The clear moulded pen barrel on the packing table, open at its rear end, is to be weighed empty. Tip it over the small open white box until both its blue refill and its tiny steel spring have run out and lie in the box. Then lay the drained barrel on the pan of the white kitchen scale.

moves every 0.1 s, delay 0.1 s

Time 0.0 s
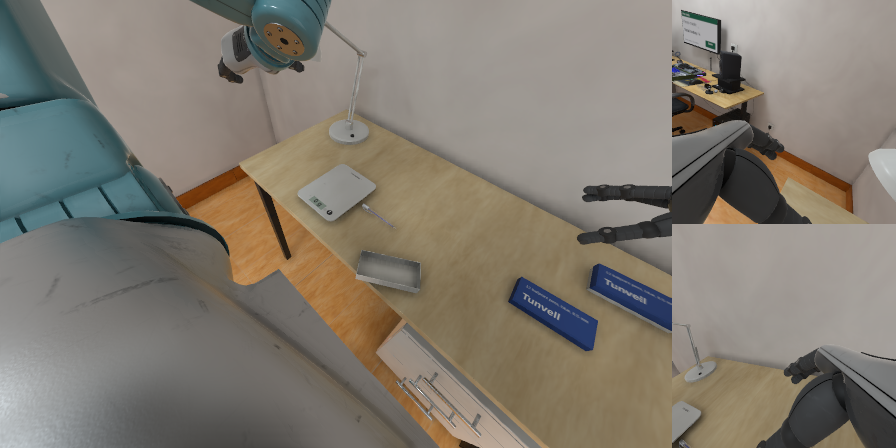C553 R602568305437562547561502579096t515488623i521606624m504606625e592586214 L470541369510560580599491494096t515512623i521394624m504394625e426489323

hold
Lm500502500
Li498500500m500519499
Li496500500m500544485
Li495500500m501554462
Lm502539457
Li498500500m502516470
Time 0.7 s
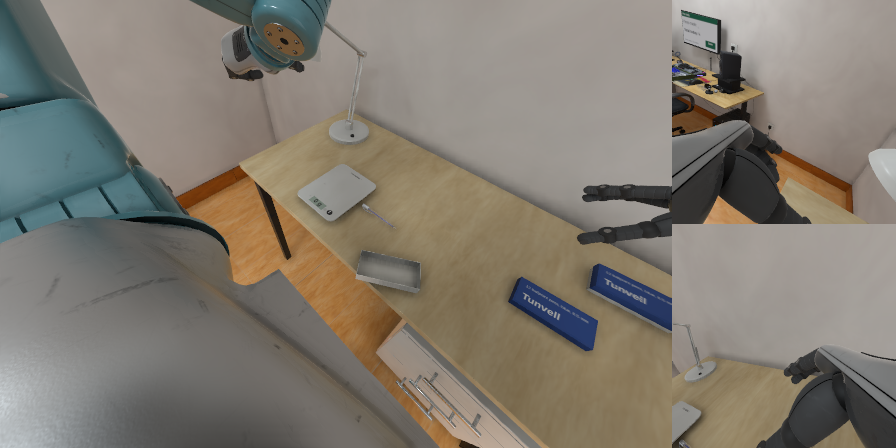C553 R602568305437562547561502579096t515488623i521606624m504606625e592586214 L470541369510560580599491494073t515512623i516396624m505452590e426489323

Lm501504488
Lm500501494
Lm500500495
hold
L500501501501499497500m500500499
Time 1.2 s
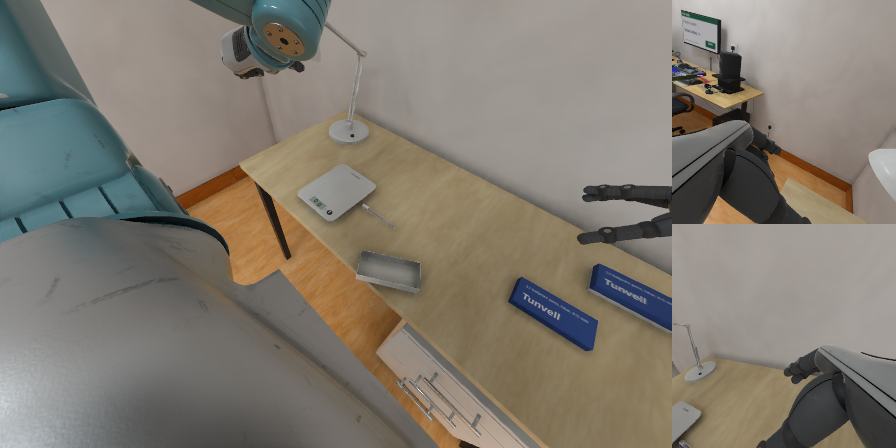C553 R602568305437562547561502579096t515488623i521606624m504606625e592586214 L470541369510560580599491494072t515512623i515395624m506456575e426489323

L501504503502498493500
L501507505503496489500
L502509506503494484500
L503511508504492479500
L503514509505489475500e486525510
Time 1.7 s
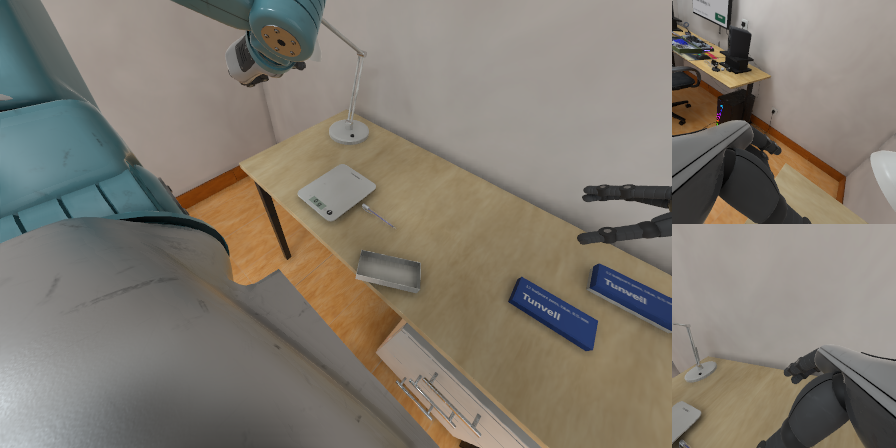C553 R602568305437562547561502579096t515488623i521606624m504606625e592586214 L471544371516553584595469502072t515512623i515394624m506456574e422494325

L503517510505487471500
L504520510505484468500
L505523510504481465500
L506526509503479462500
L508528509502476459500
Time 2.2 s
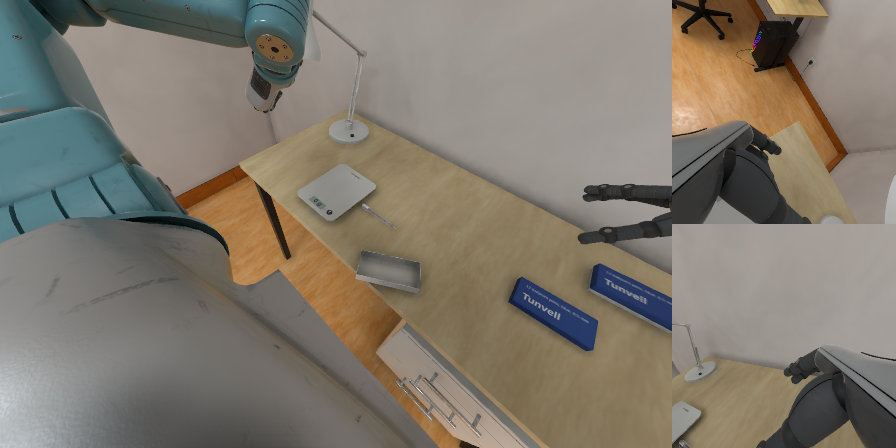C553 R602568305437562547561502579096t515488623i521606624m504606625e592586215 L473554377515536592557421522072t515512623i515394624m506456575e415512331

L510531507500473458500
L513534504497470457500
L516536502495468456500
L519537500492467456500e499560501
L523538497489466456500e502562498
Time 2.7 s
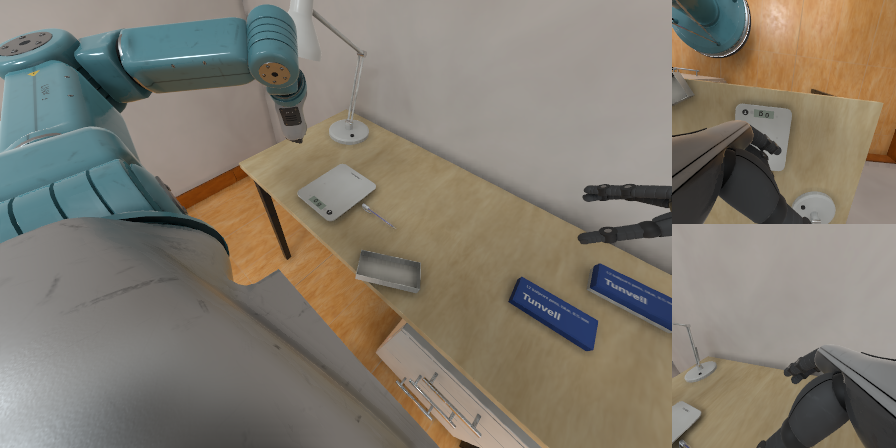C553 R602568305437562547561502579096t515488623i521606624m504606625e592586214 L479572379491539592470411535072t515512623i515394624m506456575e411539333

L528537494487465456500e507561495
L531536491484465458500e510558492
L535532489482466459500e514556489
L537529487480467461500e517552487
L539525486478469463500e519548485
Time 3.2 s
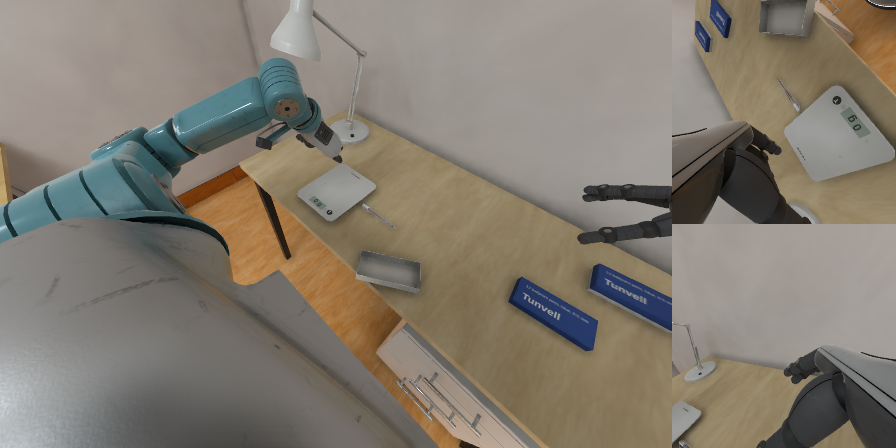C553 R602568305437562547561502579096t515488623i521606624m504606625e592586214 L496591373483575564406469511072t515512623i515394624m506456575e418568329

L540521485477471465500e521544484
L540516485477473468500e522540483
L539512485477475470500e523536482
L537508486477478472500e523532482
L534506486479481475500e522528483
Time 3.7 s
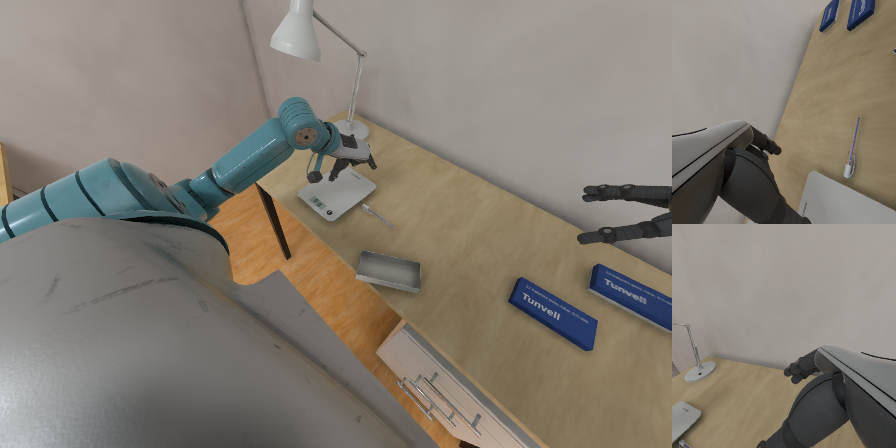C553 R602568305437562547561502579096t515488623i521606624m504606625e592586214 L517600364511596524408519466072t515512623i515394624m506456575e429588321

L531503488481483479500e520523484
L527501489483486482500e518518486
L522499491485489484500e515514487
L518499493488491487500e512512489
L513499495491493491500
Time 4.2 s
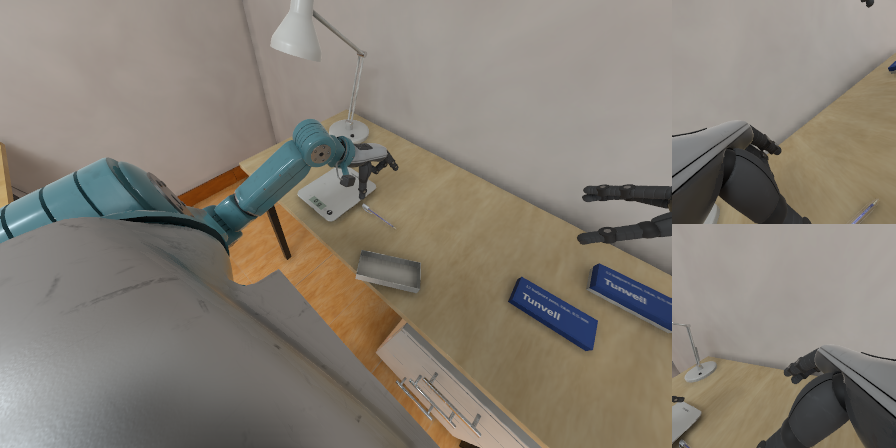C553 R602568305437562547561502579096t515488623i521606624m504606625e592586214 L531600358538593502428531438072t515512623i515394624m506456575e438597314

L508499497494496495500
L504500499
L501500500500500499500
L500500500
hold
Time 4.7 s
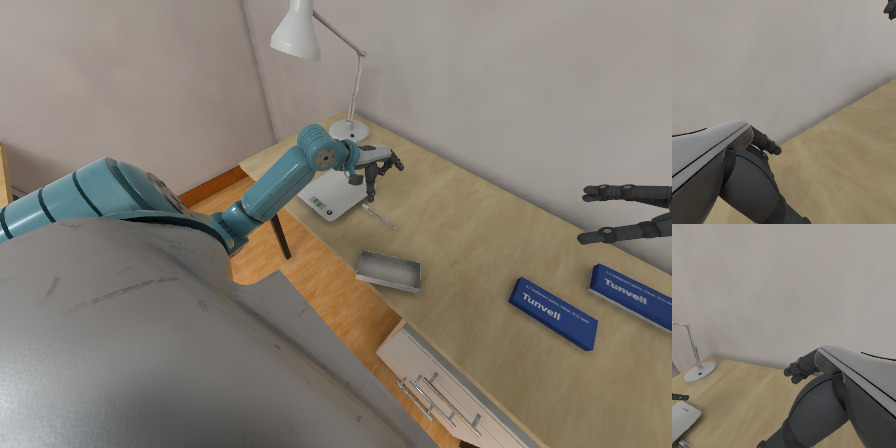C553 R602568305437562547561502579096t515488623i521606624m504606625e592586214 L534600357542591499432531434072t515512623i515394624m506456575e440599313

hold
L501506499497500501500t500497501i500503501
L503513499494500502500t500491502i500508502
L504522498492501503500t500489501i500511501
L504529498492501503500t500488500i500512499
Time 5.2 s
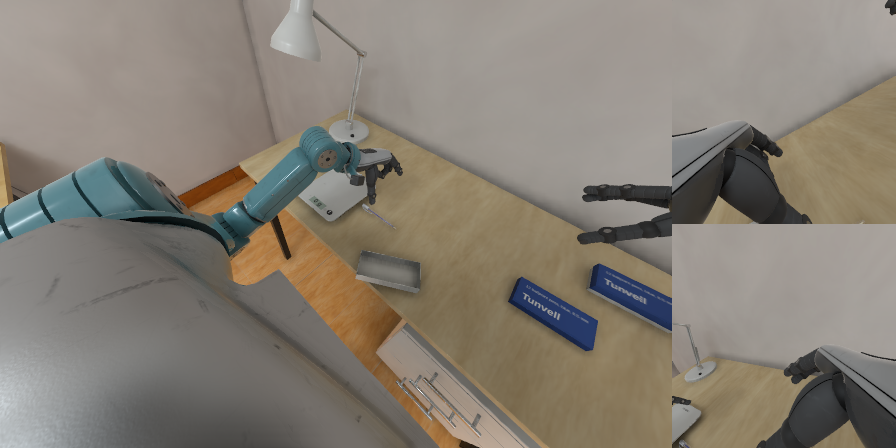C553 R602568305437562547561502579096t515488623i521606624m504606625e592586214 L534604357541591494431526433063t515506625i516401625m506456575e441599312

L504532498493501503500t500491497i500511493
L503533498494501503500t500491492i500512486
L503533498494501503500t500488484i500512484
L503532499495500502500t501490485i501510489
L503529499496500502500t501490490i501509496
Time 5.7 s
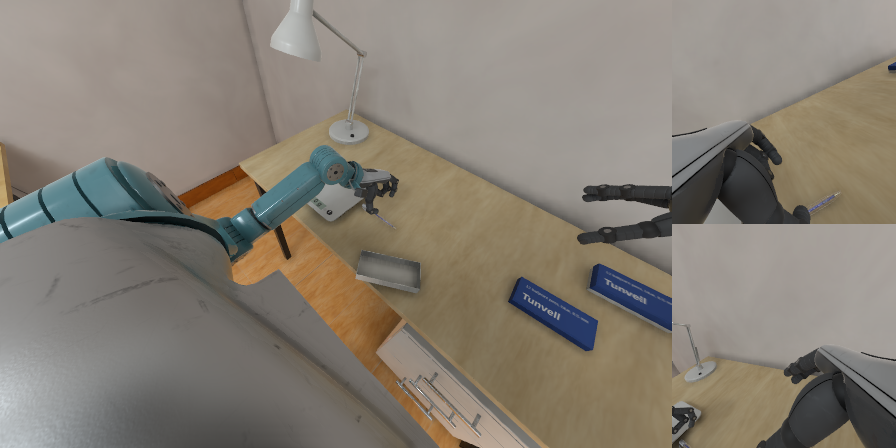C553 R602568305437562547561502579096t515488623i521606624m504606625e592586214 L536622355535592481429513431031t516486610i516424608m506456575e443601310

L502526499496500502500t501491496i501503499
L501520499496500502500t499498499i500502500
L501514499t500497499i501506498m500500498
L500507500t500502500i500502500m500501500
L500503500500500500500t501497500m500500501
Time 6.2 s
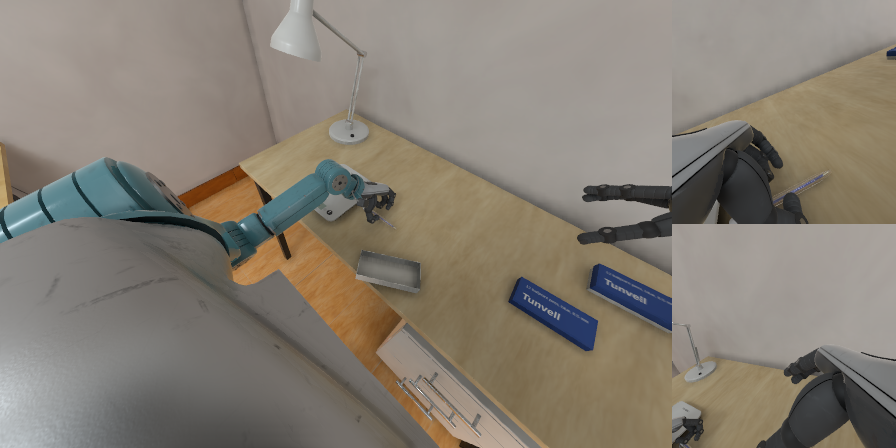C553 R602568305437562547561502579096t515488623i521606624m504606625e592586214 L537631354533591476428508431020t516479606i517431607m506456574e445602309

Lt500496499i500504499m500500499
Lt501489497i502511496m500500497
Lt500499500i500501500m501500500
L500501500i499494502m500500502
L499502501500501500500
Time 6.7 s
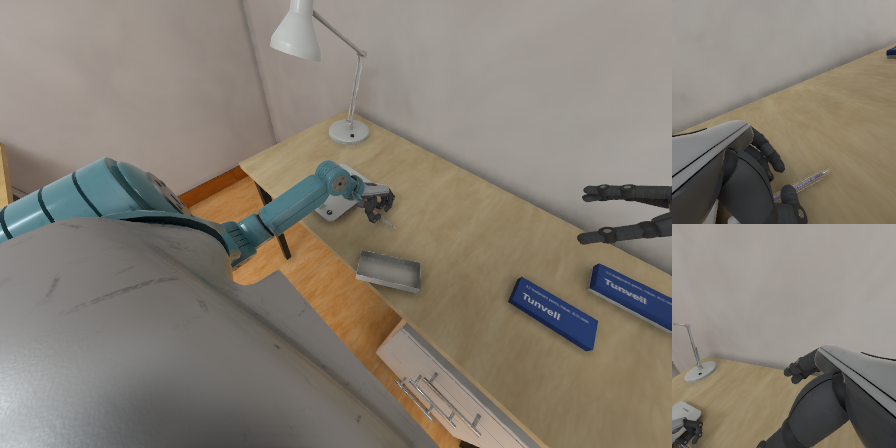C553 R602568305437562547561502579096t515488623i521606624m504606625e592586214 L537631354533591476428508431014t517474606i517433607m507457574e445602309

L499504501
L499504500
L500505499
L500505500
L500505500
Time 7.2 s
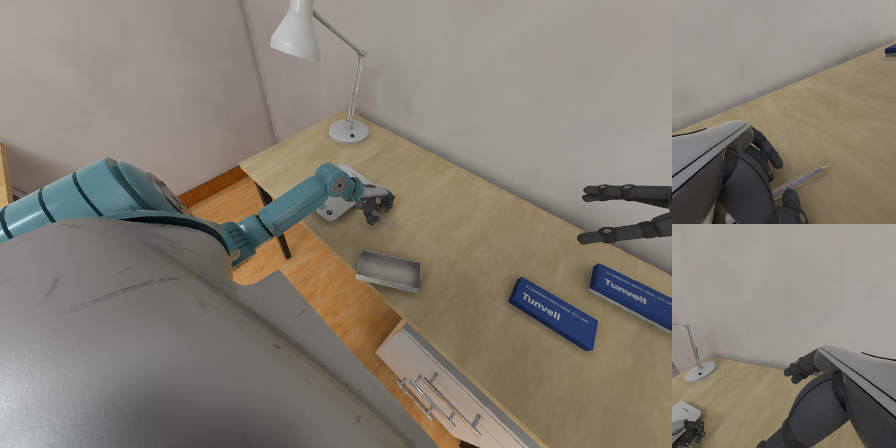C553 R602568305437562547561502579096t515488623i521606624m504606625e592586214 L537634355533591476428508431018t517476606i517430607m506457574e444602309

L500505500
L500506500
L500506500
L500506500
L500505500
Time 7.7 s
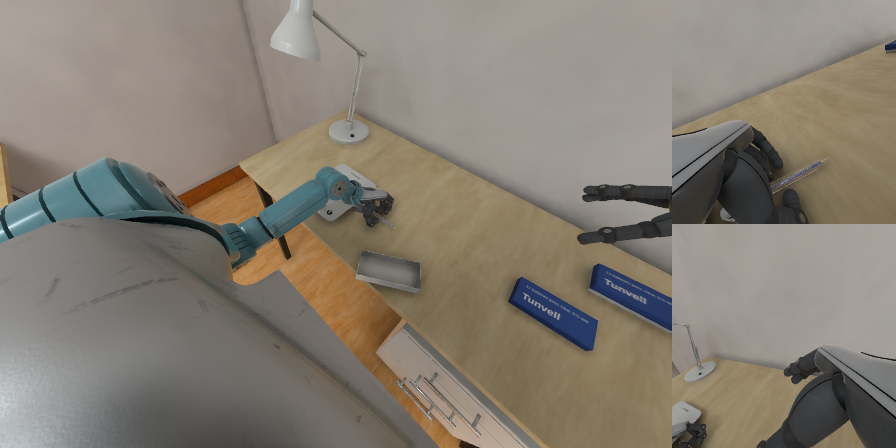C553 R602568305437562547561502579096t515488623i521606624m504606625e592586214 L537637355533591476428508431018t517476606i517430607m506457574e445603308

L500506500
L500500500t500501501
Lt499501501
hold
Lt499501501
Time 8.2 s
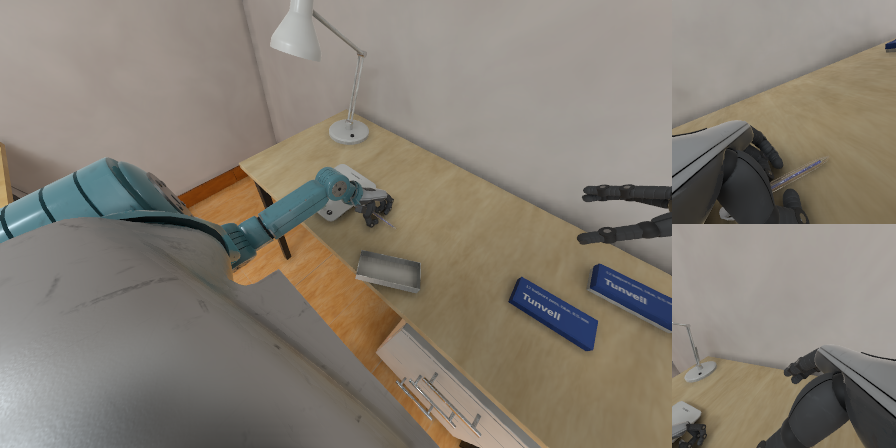C553 R602568305437562547561502579096t515488623i521606624m504606625e592586214 L536637355533591476428508431018t517476606i517430607m506457574e444602308

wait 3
Lt500498500i500503500
Lt501495500i501505500
hold
L501501500i500505500
Lt500498500i500505500
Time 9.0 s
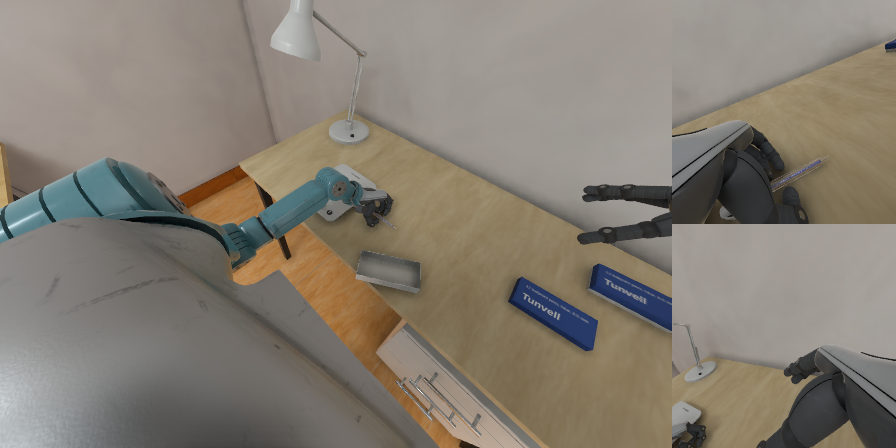C553 R602568305437562547561502579096t515488623i521606624m504606625e592586214 L536637355533591476428508431012t518472606i518434607m506457574e445602308

Li501505500
Lt500498500i501505500
Lt500497500i501505500
Lt499496500i500505500
Lt499496500i500505500
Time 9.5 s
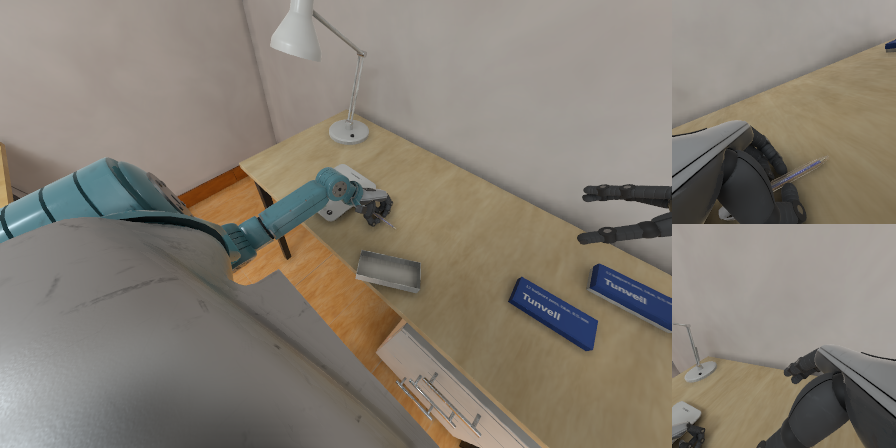C553 R602568305437562547561502579096t515488623i521606624m504606625e592586214 L537637355533591476428508431005t518469606i519442608m506457574e445603308

Lt499496500i500505500
Lt500499500i500501500
Lt500500499i500502498m500500499
Lt501498498i501503497m500500497
L500500500t501498498i501502498
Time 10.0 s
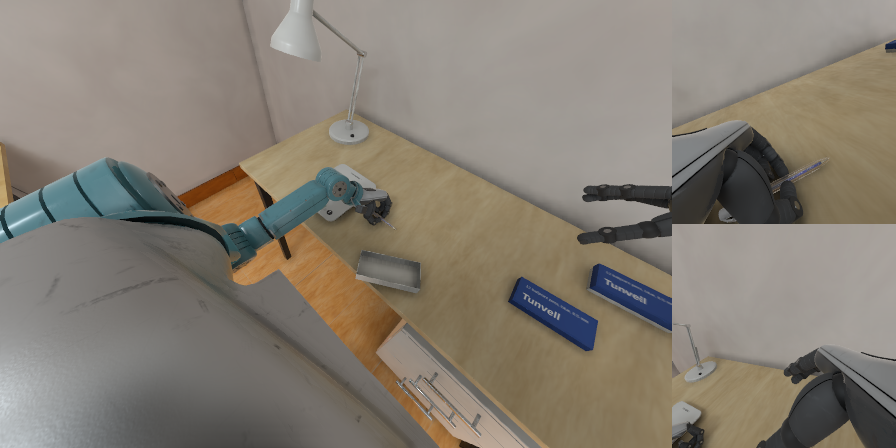C553 R602568305437562547561502579096t515488623i521606624m504606625e592586214 L537637355533591476428508431001t517467606i519445608m506457574e445603308

L500496500t500498499i500502499m500500497
L500492500t500499500m500500497
L500485500502500502500i500503499m500500497
L500480500504500504500
L500477500505500505500
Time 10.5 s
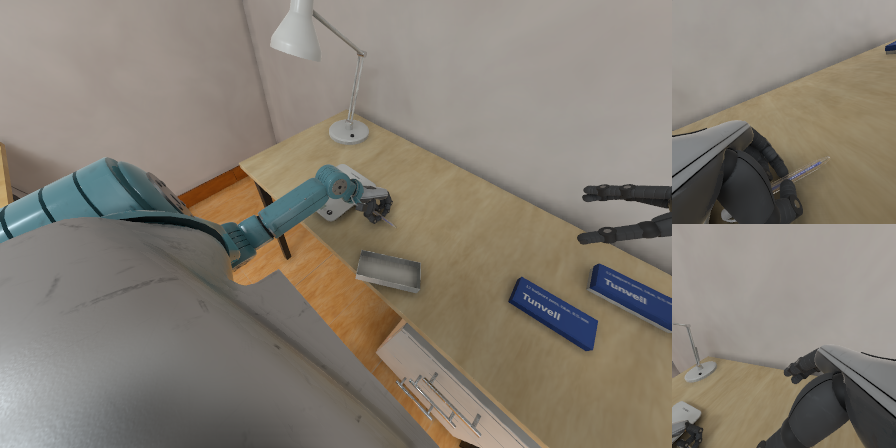C553 R602568305437562547561502579096t515488623i521606624m504606625e592586214 L537632355531592478427508432000t518466606i519445608m506456569e445602309

L500479500505500505500
L500487500
L500495500
hold
hold
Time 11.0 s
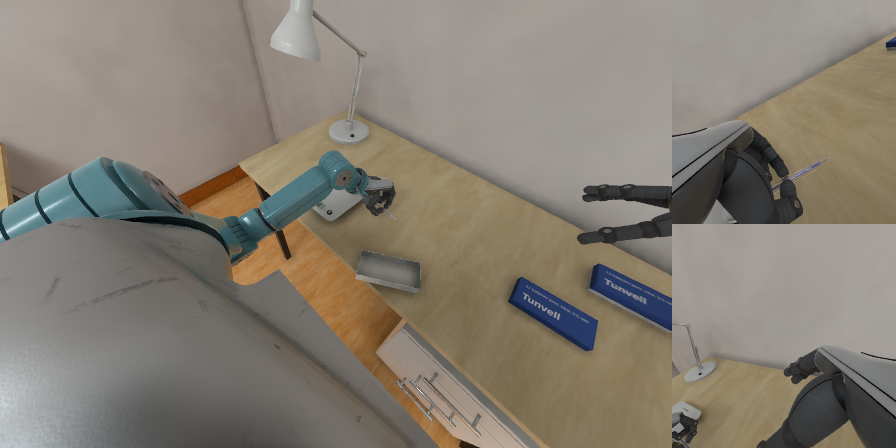C553 R602568305437562547561502579096t515488623i521606624m504606625e592586214 L536626355526595483427508432000t518466606i519445608m506457568e445601312

L502496492500497499500
L504492482500493498500
L508489468500488497500
L511489458500485495500
L513490450500484494500
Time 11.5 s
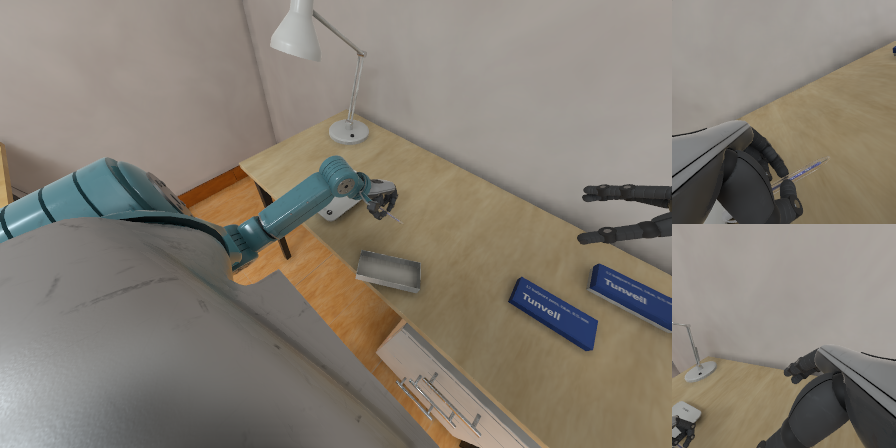C553 R602568305437562547561502579096t515488623i521606624m504606625e592586214 L539622346532594486436510424000t518466606i519445608m506457568e447606301

L513493446501484495500
L513496445502484495500e510512452
L513499445502484495500t500498499i501503499m500499499e504506464
L512503451502485495500m500499498e501502474
L511506459502486495500t500497499i501505498e502501479
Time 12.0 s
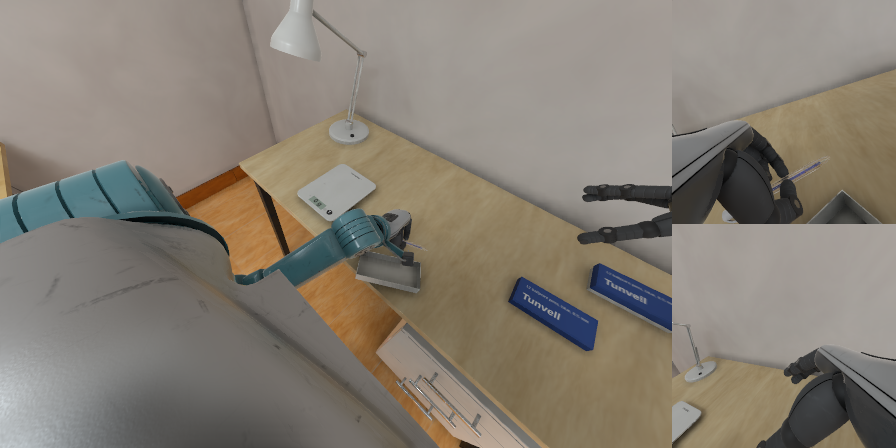C553 R602568305437562547561502579096t515488623i521606624m504606625e592586215 L546619319543590499462517409000t518466606i519445608m506456568e451611279

L507508471502489496500m500500498e502501485
L504508483501493497500m500500498e501501491
L502506492500497499500t500496498e500500496
Lt500497499i501503498
L500500500i500503498m500500501
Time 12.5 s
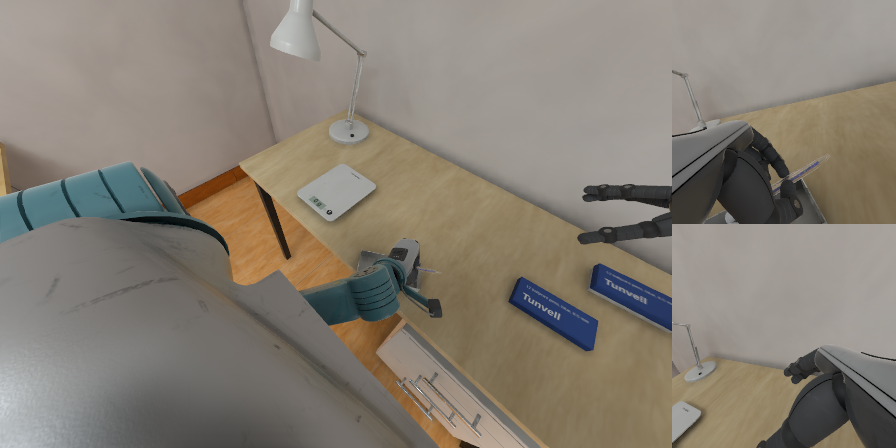C553 R602568305437562547561502579096t515488623i521606624m504606625e592586214 L549622308547588507476521405000t518466607i519446608m506456565e451611274

Lt500498499m500500502
hold
Lm500500502
hold
L498499501500499498500e496500503
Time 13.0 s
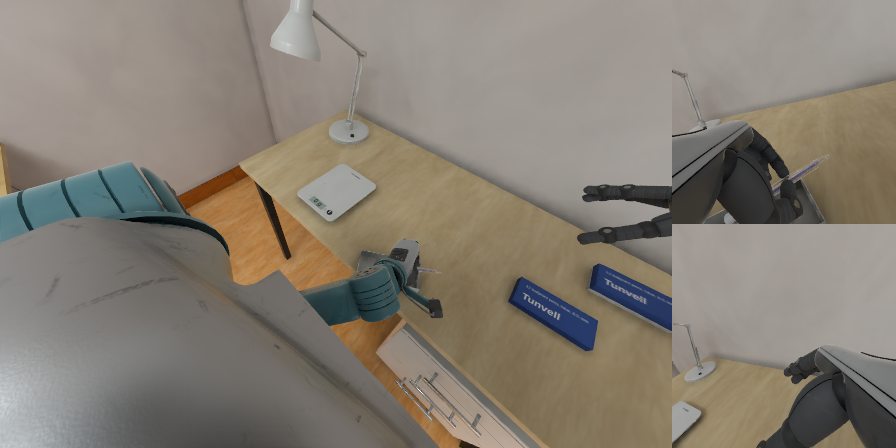C553 R602568305437562547561502579096t515488623i521606624m504606625e592586214 L549623308547588507476520405000t518466607i519446608m506456567e451612275

L497498502499499495500e491499508
L495499502498499490500e480497513
L494499502496500485500e472495509
L493500502495500482500e468493503
L493500502495500481500e469492497
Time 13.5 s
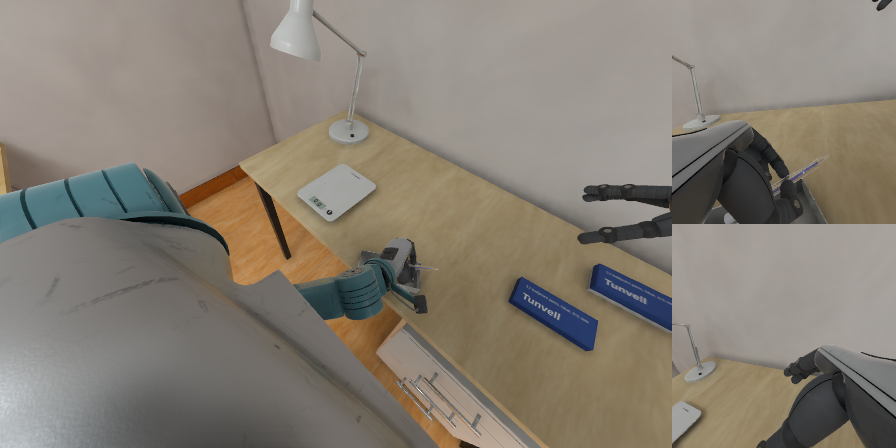C553 R602568305437562547561502579096t515488623i521606624m504606625e592586214 L547622309564577504481520404000t518466607i519446608m506456568e441610278

L493499502496500482500e473492495
L494499501496500483500e478493493
L496498501497500487500
L498497500498500491500
L501496499498500495500
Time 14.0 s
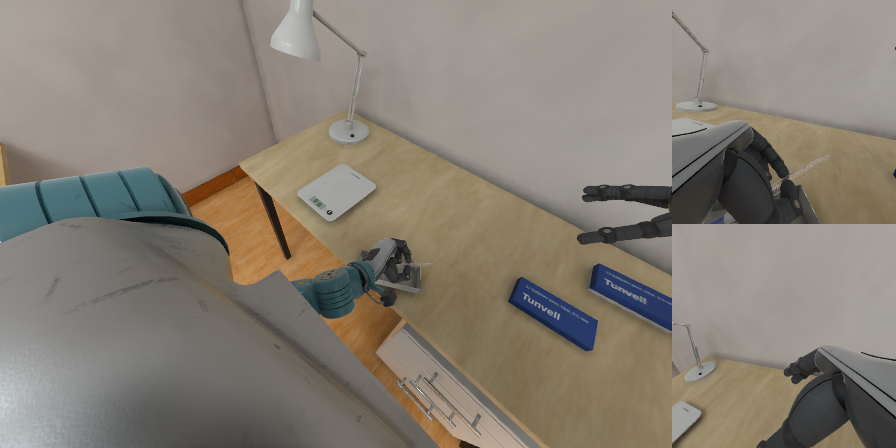C553 R602568305437562547561502579096t515488623i521606624m504606625e592586214 L545620309581558499486518403000t518466607i519446608m506456568e431607276

L505495499499500497500
L510493498500500498500
L513492497
L515491496500500499500
L516490496499500498500
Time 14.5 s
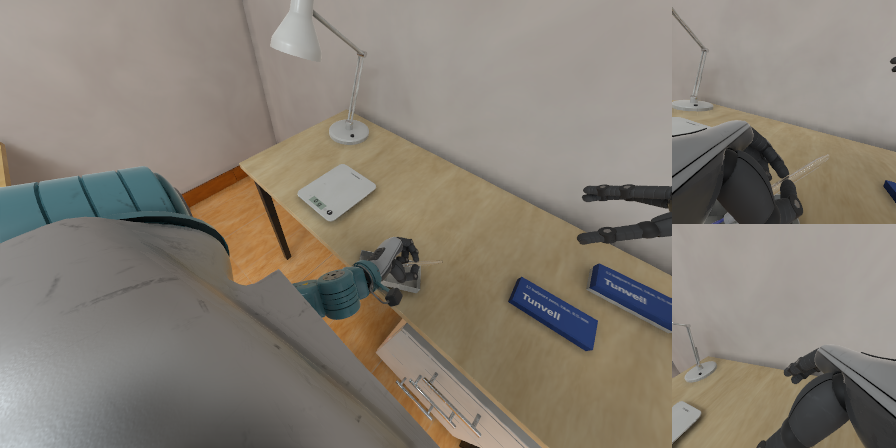C553 R602568305437562547561502579096t515488623i521606624m504606625e592586214 L550616308583555499487518403000t518466607i519446608m506456568e436609275

L515489496499500496500
L514489496498500494500e512503498
L511490497498500492500e507502500
L508491498498500491500e503501501
L504494499498500492500e499500502
